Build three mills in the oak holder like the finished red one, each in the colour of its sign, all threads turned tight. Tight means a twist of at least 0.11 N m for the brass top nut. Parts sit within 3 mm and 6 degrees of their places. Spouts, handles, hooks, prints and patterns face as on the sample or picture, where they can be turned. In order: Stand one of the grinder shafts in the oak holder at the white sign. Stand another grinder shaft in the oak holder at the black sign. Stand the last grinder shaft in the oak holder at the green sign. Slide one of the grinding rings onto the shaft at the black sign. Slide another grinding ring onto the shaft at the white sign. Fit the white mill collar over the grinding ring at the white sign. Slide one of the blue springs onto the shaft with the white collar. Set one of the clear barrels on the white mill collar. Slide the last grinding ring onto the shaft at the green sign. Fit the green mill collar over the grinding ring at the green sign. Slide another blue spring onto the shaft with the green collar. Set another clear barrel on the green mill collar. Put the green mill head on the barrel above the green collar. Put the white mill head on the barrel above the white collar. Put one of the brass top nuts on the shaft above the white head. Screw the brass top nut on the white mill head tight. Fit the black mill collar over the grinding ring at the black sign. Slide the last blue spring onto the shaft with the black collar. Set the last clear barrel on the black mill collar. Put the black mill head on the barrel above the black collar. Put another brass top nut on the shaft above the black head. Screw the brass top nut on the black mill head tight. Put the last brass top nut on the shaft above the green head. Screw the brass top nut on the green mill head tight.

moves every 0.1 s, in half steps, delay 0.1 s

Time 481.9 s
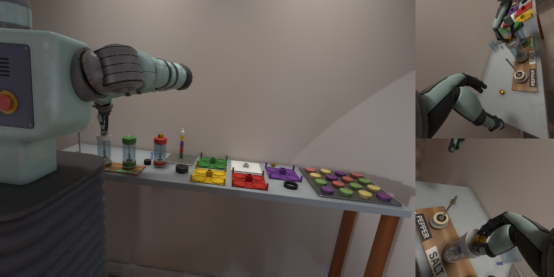C514 R397559488500600500476500597015t512525605i520552606m506553606e476498469 L333548493500600500427500431068t513501604i520420606m505420605e260478437

Rt500498500i500502500m500502500
Rt500498500i500502500m500502500
Rt501496500i500505500m500504500
Rt501496500i500505500m500504500
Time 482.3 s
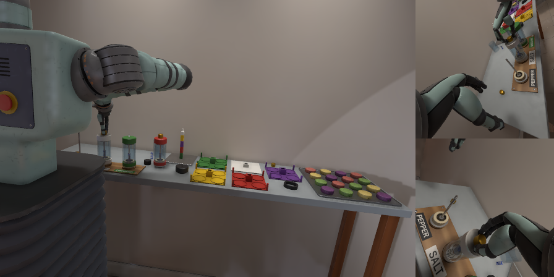C514 R397559488501600500475500597020t511522605i521555606m506556606e476498469 L333548493500600500427500431068t513501604i520420606m505420605e260478437

R502496498
Rt501499500
Ri499500500
hold
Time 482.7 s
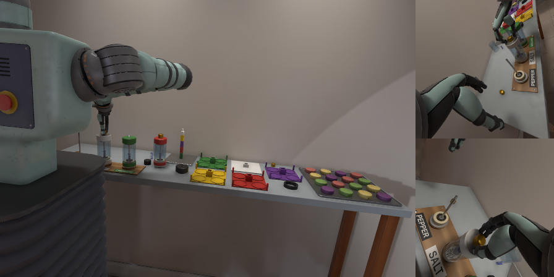C514 R397559488501600500475500597027t513519605i520559606m506559606e476498469 L333548493500600500427500431068t513501604i520420606m505420605e260478437

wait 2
R502498498500498500500
R502498498500478500500
R502496498500452500500
R504496497500430500500
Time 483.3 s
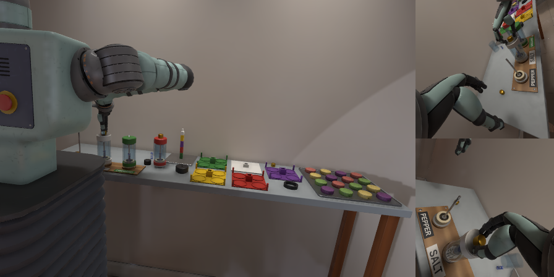C514 R397559488501600500464501593027t513519605i520559606m506559606e477498468 L333548493500600500427500431068t513501604i520420606m505420605e260478437

R504496497500416502500
R504496497500420502500
R502496500500432502500
R500496500500456500500e504478497
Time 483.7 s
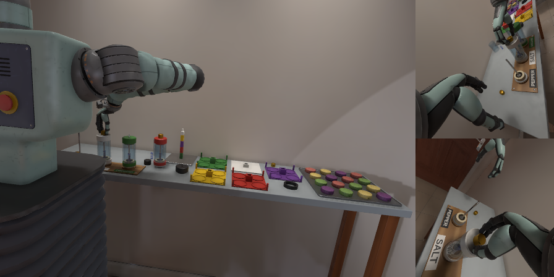C514 R397559488501600500415500553027t513519605i520559606m506559606e487497463 L333548493500600500427500431068t513501604i520420606m505420605e260478437

R500496500500482500500
hold
hold
R499498496t500503500i500497500m499497500
R499500496500500502500t500507500i500494500m499494500
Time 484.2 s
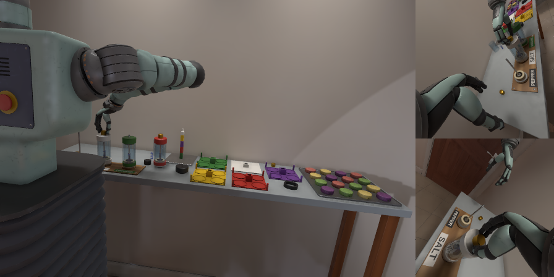C514 R397559488501600500411500546027t513519605i520559606m506559606e487495463 L333548493500600500427500431068t513501604i520420606m505420605e260478437

Ri500494500
Rt500506500i500494500m500494500
Rt500500499m500494499
Rt500505499i500497499m500497499
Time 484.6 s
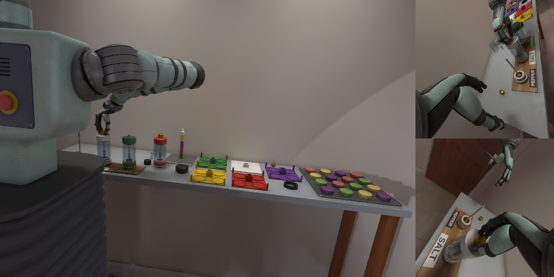C514 R397559488500600500411500546017t513524605i520554606m505553606e487496463 L333548493500600500427500431068t513501604i520420606m505420605e260478437

Rt501514496i499494498m500496498
Rt502521493i499492497m500494496
Rt501517495i499493498m500494497
R502498498500504500500
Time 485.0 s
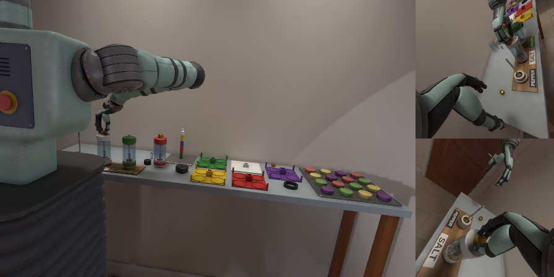C514 R397559488500600500411500546014t513526605i520553606m505553605e487496463 L333548493500600500427500431068t513501604i520420606m505420605e260478437

R500498498500520500500i498492497
R500496498500536500500
R502496498500542500500
R502498498500544500500
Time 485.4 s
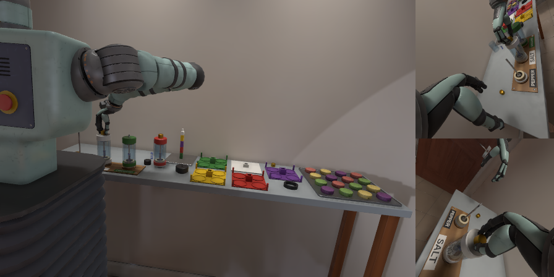C514 R397559488500600500422500562014t511526604i520552605m506553605e486497464 L333548493500600500427500431068t513501604i520420606m505420605e260478437

R502498498500544500500t505516495i499493498m499492497
R502496498500540500500
R502496498500526500500
hold
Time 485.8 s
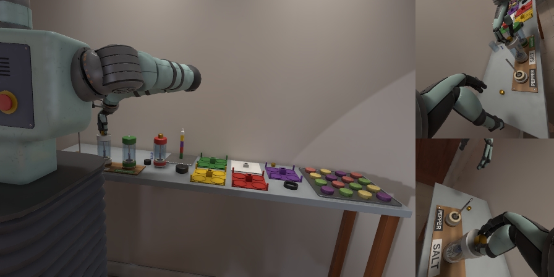C514 R397559488500600500442500581014t510526604i520552605m505553605e484499465 L333548493500600500427500431068t513501604i520420606m505420605e260478437

Rt507518494i498492497
Rt507519493i498491497m500491496
R502496498502502500500t507520493m500490496
R502496498502512500500i498490497
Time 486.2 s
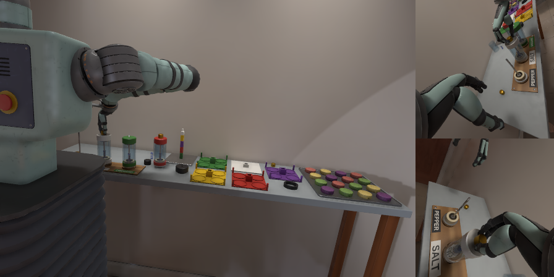C514 R397559488500600500445500584014t511526604i520552605m505553605e483499466 L333548493500600500427500431068t513501604i520420606m505420605e260478437

R500498498500522500500
R500498498500526500500
R502496498500524500500
R502496498500522500500
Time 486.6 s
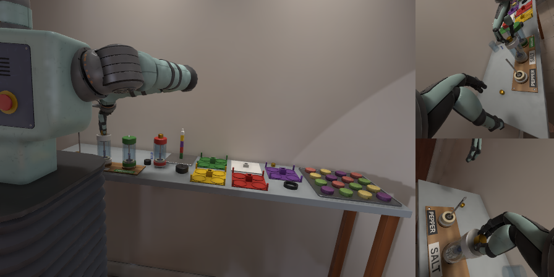C514 R397559488500600500459500591014t511526604i520552605m505553605e480499467 L333548493500600500427500431068t513501604i520420606m505420605e260478437

R502498498500518500500
R502496498500510500500
Rt505515495i499493498m500492497
Rt502505499i500497499m500497499
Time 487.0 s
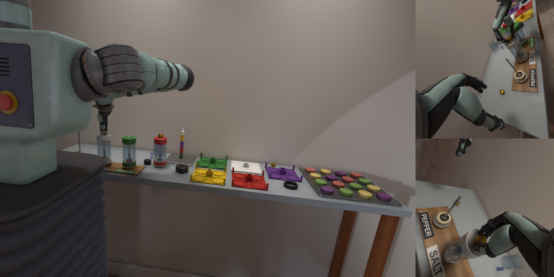C514 R397559489500600500468500595014t511526604i520552605m506553606e478498468 L333548493500600500427500431068t513501604i520420606m505420605e260478437

Rt500499500i500501500m500501500
Rt500499500
R501498496t500499500i499502500m500502500
Rt500498500i499503500m500502500
Rt501495500i500506500m500506500
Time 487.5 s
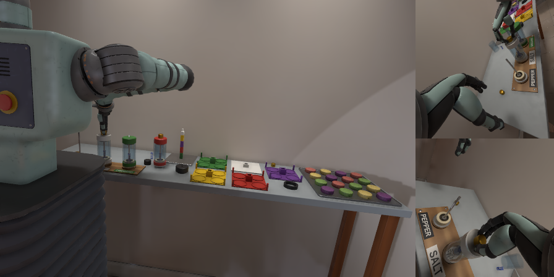C514 R397559488500600500468500595018t511524605i520554606m505555606e478498468 L333548493500600500427500431068t513501604i520420606m505420605e260478437

Rt502495500m500504500
Rt502497500
hold
hold
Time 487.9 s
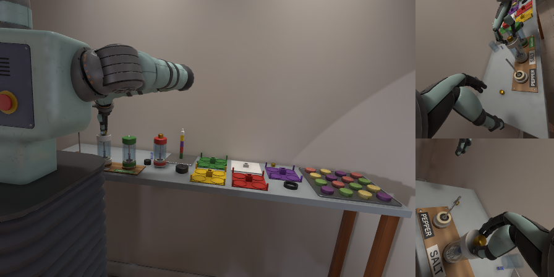C514 R397559488500600500468500595028t513519605i520559606m506559606e478498468 L333548493500600500427500431068t513501604i520420606m505420605e260478437

hold
R502496498500494500500
R502496498500458500500
R504498497500420500500
R504496497500402502500
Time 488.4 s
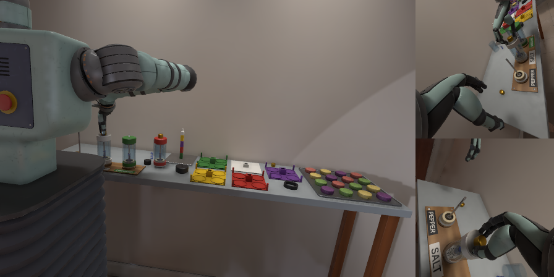C514 R396559488501600500449501586028t513519605i520559606m506559606e480499467 L333548493500600500427500431068t513501604i520420606m505420605e260478437

R504494497500404502500
R500494500500440502500
hold
hold
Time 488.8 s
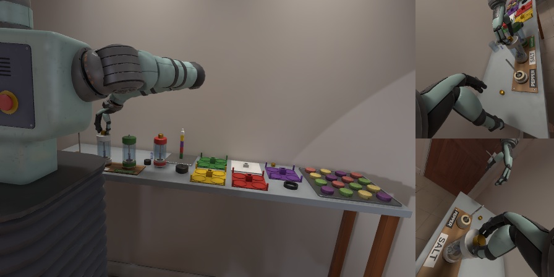C514 R397559488500600500412500547028t513519605i520559606m506559606e487496463 L333548493500600500427500431068t513501604i520420606m505420605e260478437

R502498498500500502500
hold
hold
R504498497t500504500i500496500m500496500
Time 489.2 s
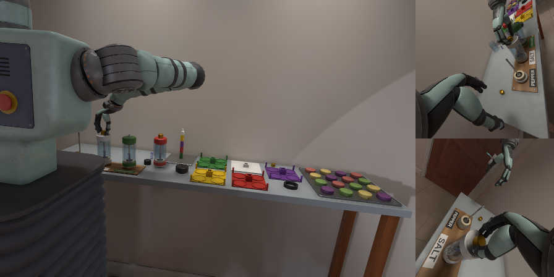C514 R397559488499600500411500547028t513519605i520559606m506559606e488496463 L333548493500600500427500431068t513501604i520420606m505420605e260478437

R503498496500500498500t500507500i500494500m500494500
R503498496i500494500m500494500
Rt500506500i500494500m500494500
Rt500501500m500498500
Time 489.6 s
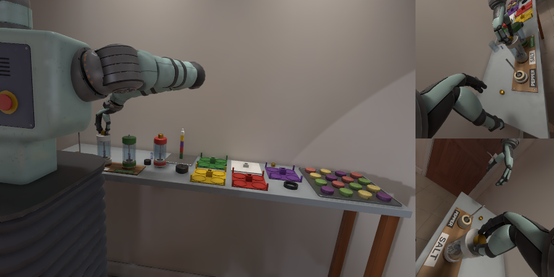C514 R397559488500600500411500546018t513524605i520554606m506554606e488496463 L333548493500600500427500431068t513501604i520420606m505420605e260478437

Rt500508498i499496499m500496498
Rt501515495i498493497m499493496
Rt502521492i498491496m499490495
R502498498
R502498498502504500500t502520493i498489497m500490496
R502496498502518500500
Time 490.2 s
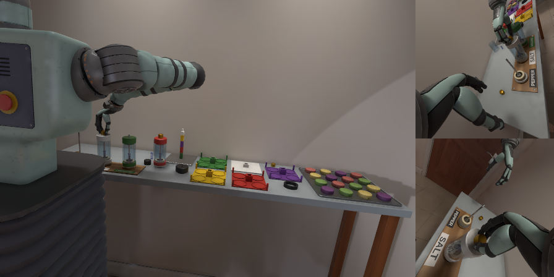C514 R397559488500600500412500547014t513526604i520553605m505552605e488496463 L333548493500600500427500431068t513501604i520420606m505420605e260478437

R502496498500534500500
R502498498500544500500
R502498498500544500500
R502496498500544500500
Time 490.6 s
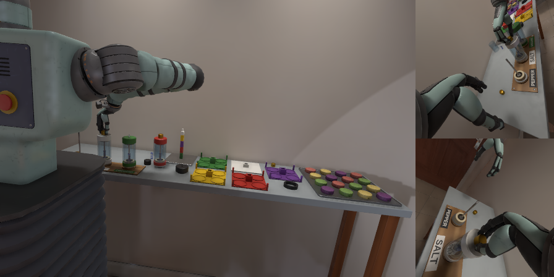C514 R397559488500600500427500568013t510526604i520552606m506553606e487498463 L333548493500600500427500431068t513501604i520420606m505420605e260478437

R502496498500542500500
R502498498502526500500t508520493i499491497m499489495
R502498498502510500500
hold
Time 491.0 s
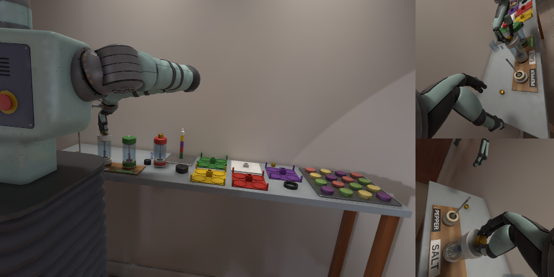C514 R397559488500600501445500583013t508526604i521550605m506553606e484499465 L333548493500600500427500431068t513501604i520420606m505420605e260478437

Rt510520493
R502496498500502500500
R502496498500512500500
R502498498500522500500t511520493i497492497
R501498496500526500500e481492511
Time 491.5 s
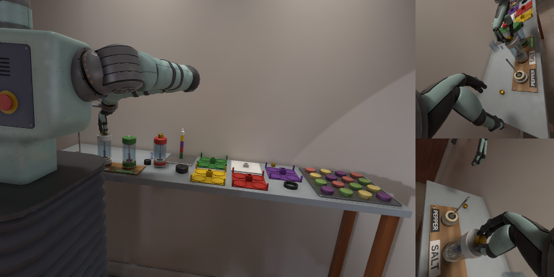C514 R397559488500600501448500586013t509526604i521551605m505553605e483499466 L333548493500600500427500431068t513501604i520420606m505420605e260478437

R501496496500524500500
R502496498500522500500i497489496
R502496500500518500500
R502496498500510500500i497486495m500495498
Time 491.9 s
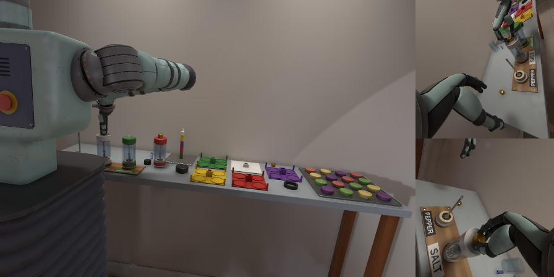C514 R397559488500600500464500593012t512527604i521554606m505549604e479498468 L333548493500600500427500431068t513501604i520420606m505420605e260478437

R501498496500504500500t505515495i497489497m500498500
Rt502505499i499496499m500499500
Rt500499500i500501500m500501500
Rt499498500m500503500
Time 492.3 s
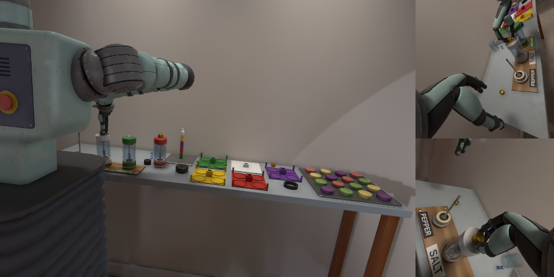C514 R397559488500600500469500595011t514527604i520555606m505546603e478498468 L333548493500600500427500431068t513501604i520420606m505420605e260478437

Rt499498500i500501500m500504500
Rt500497500i500502500m500504500
Rt500494500i500505500m500507501
Ri500504499m500507501
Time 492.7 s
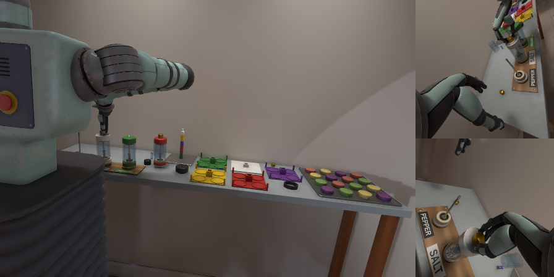C514 R397559488500600500469500595017t513524604i521557606m505551603e478498468 L333548493500600500427500431068t513501604i520420606m505420605e260478437

Ri499502499m500506501
Rt500499500i499500499m500504501
hold
Ri500499500
R502496498500494500500
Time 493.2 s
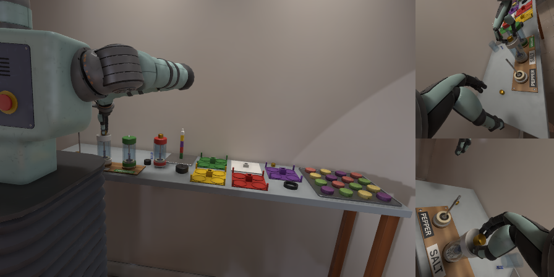C514 R397559488500600500469500595027t512519604i520560605m505558605e478498468 L333548493500600500427500431068t513501604i520420606m505420605e260478437

R502496498500458500500
R502496498498420500500
R504496497500402500500m501501500
R504496497500404502500
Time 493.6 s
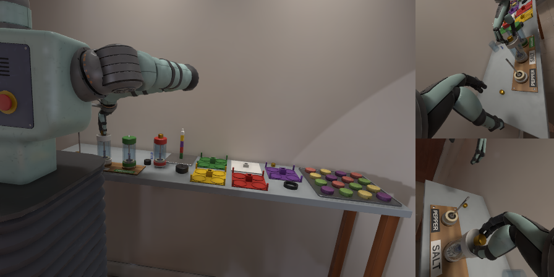C514 R397559488501600499441501581026t512520604i520559605m505558605e484498465 L333548493500600500427500431068t513501604i520420606m505420605e260478437

R500494500500440502500
R498494500500480502500
R500496498500496502500
hold
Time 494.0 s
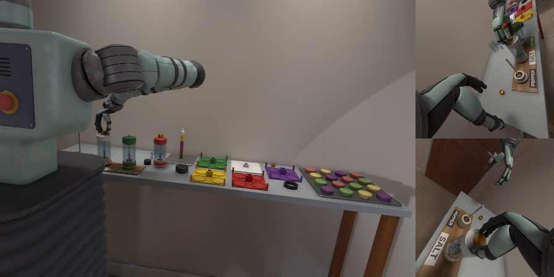C514 R397559488501600500412501547027t512520604i520559605m506559605e487495463 L333548493500600500427500431068t513501604i520420606m505420605e260478437

hold
hold
hold
R502500498t500505500i500495500m500495500
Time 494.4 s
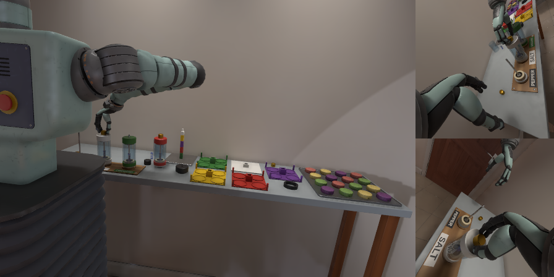C514 R397558488500600500411500546027t512520604i520559605m506559605e488495463 L333548493500600500427500431068t513501604i520420606m505420605e260478437

R500500498
Rt500505500i500495500
R502498498t500504500i500494500m500495500
Rt500499500i500498500m500495500
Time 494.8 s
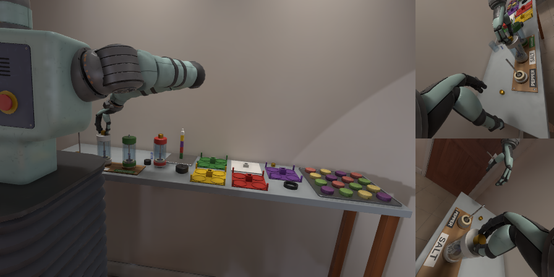C514 R397559488500600500411500546019t513523605i520555605m506555605e488495463 L333548493500600500427500431068t513501604i520420606m505420605e260478437

Ri500500499m500497500
Rt501508498i499496499m499498499
Rt502518495i499492498m499496498
Rt502517495i499493498
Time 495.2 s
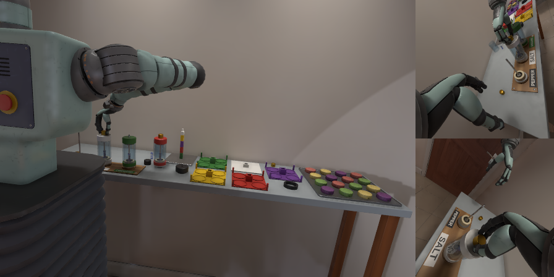C514 R397559488500600500411500546017t512524605i520553605m505553605e488495463 L333548493500600500427500431068t513501604i520420606m505420605e260478437

R502498498500504500500i499492498m500494498
R502498498500518500500i498491497m500494497
R502498498500536500500
R502498498500544500500
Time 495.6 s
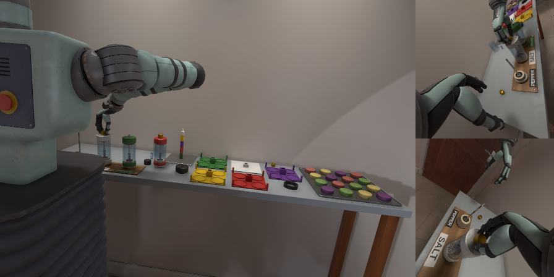C514 R397559488500600500414500552014t512526604i521553606m505552605e488496463 L333548493500600500427500431068t513501604i520420606m505420605e260478437

R502496498500544500500
R500496498500544500500
R500496498500542500500
R502496498502526500500t506513496
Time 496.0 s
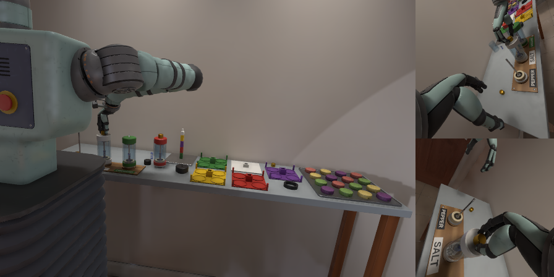C514 R397559488500600500439500579014t510526604i521552605m505553605e484498465 L333548493500600500427500431068t513501604i520420606m505420605e260478437

Rt506514496
Rt507516495i498491497m500492497
Rt507518494i498490497
Ri498489496m499491496
hold
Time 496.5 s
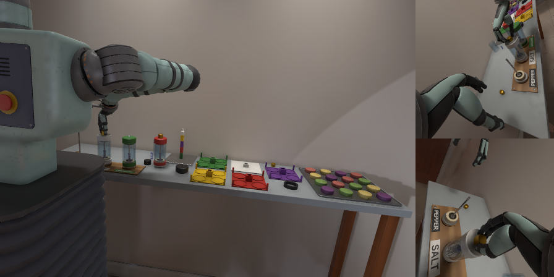C514 R397559488500600500445500583013t510526604i521552605m505553605e483499465 L333548493500600500427500431068t513501604i520420606m505420605e260478437

Rt508519493
R501496496
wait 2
R502496498500512500500
R502496498500524500500
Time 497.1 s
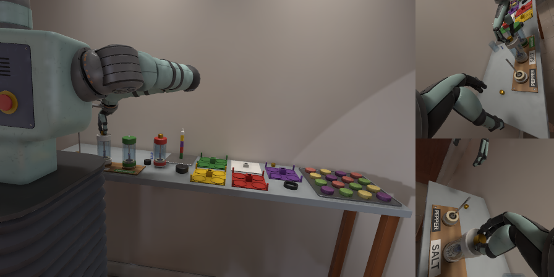C514 R397559488500600500446500584013t511527604i522552605m504552604e483499466 L333548493500600500427500431068t513501604i520420606m505420605e260478437

R502496498500526500500
R502496498500524500500t508518494i496488496m500492497
R502496498500522500500
R502496498500518500500
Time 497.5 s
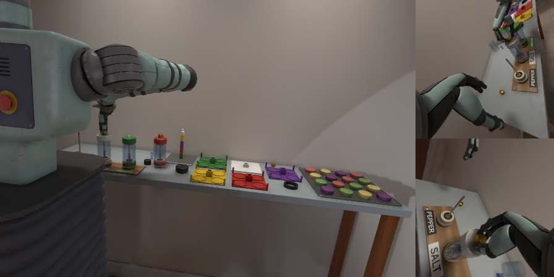C514 R397559488500600500460500592013t510527604i522552605m504552604e480499467 L333548493500600500427500431068t513501604i520420606m505420605e260478437

R502496498500512500500
Rt506514496i498489497m500497499
Rt502505499i499496499m500499500
Rt500499500i500501500m500501500
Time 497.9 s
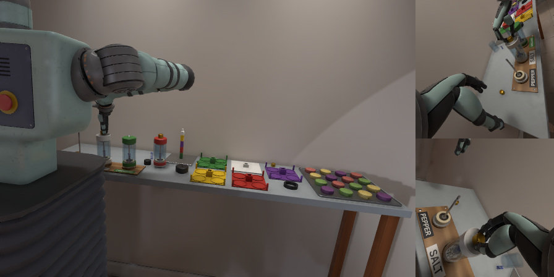C514 R397559488500600500469500595013t511526604i521554606m504550604e478498468 L333548493500600500427500431068t513501604i520420606m505420605e260478437

Rt500499500m500502500
Rt500498500i500502500m500503500
Rt500498500i500502500m500503500
Rt501494499i500506499m500506500
Rt501492500i500507499m500509501
Rm501508501
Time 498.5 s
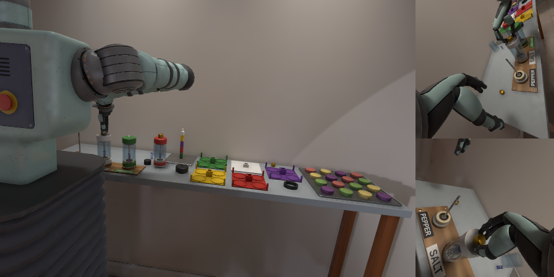C514 R397559488500600500469500595023t511521604i521558606m505555604e478498468 L333548493500600500427500431068t513501604i520420606m505420605e260478437

Rm501506501
Rt501498500
hold
Rt501500500i499500500
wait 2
